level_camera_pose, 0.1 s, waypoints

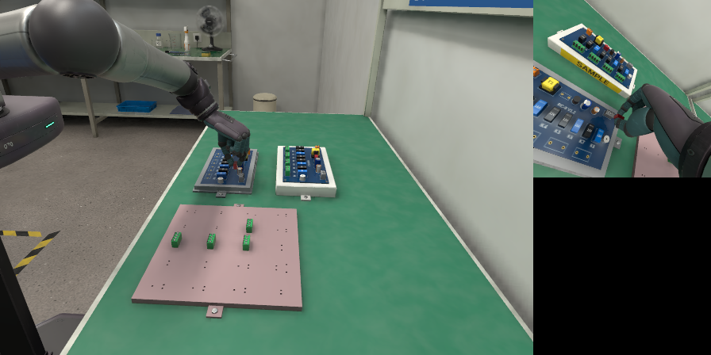R -73 359 805, 2 100 -1, 100 -2 -8, 0, tips 15 38 124, 16 57 125, 7 45 63, -10 43 56, -22 42 51. Base. Camera 422, 1 45 89, 100 -2 0
R482590451502600499600498492000t500500500i500500500m500500500r500500500l500500500 B500500500

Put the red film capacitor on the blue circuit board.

R484590475501600500600499494000t501510496i502491497m500499500r500499500l501500500
